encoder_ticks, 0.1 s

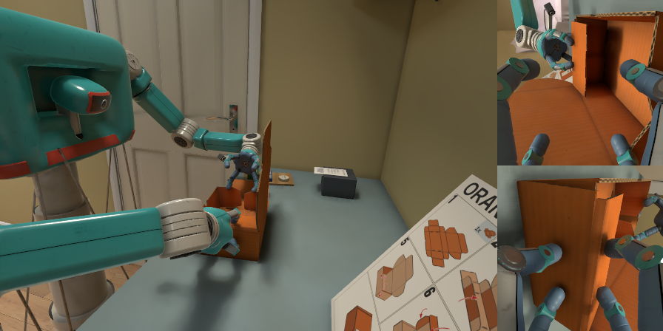R joints 42 38 -53 82 108 -48 -29, 471 -65 69, 3 84 -53, 65 39 65, 48, tips 0 -31 123, 36 0 124, 0 30 124, -30 0 122. L joints 25 31 -19 77 112 -74 -38, 466 148 114, 1 -97 -24, -71 16 -68, 92, tips 0 53 123, 53 0 124, 0 -53 123, -54 0 123. Torso joints 494. Base. Camera 605 -529 373, -16 94 -30, 98 18 2
2523,2475,1440,2983,3275,1505,1723,48,0,-31,123,36,0,124,0,30,124,-30,0,122,2334,2398,1832,2927,3317,1208,1613,92,0,53,123,53,0,124,0,-53,123,-54,0,123,494,0,0,2048

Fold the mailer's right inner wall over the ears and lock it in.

2522,2466,1437,2968,3274,1502,1711,48,0,-31,123,29,0,123,0,30,124,-31,0,123,2335,2393,1831,2909,3318,1203,1604,96,0,57,123,53,0,124,0,-53,124,-67,0,120,493,0,0,2048
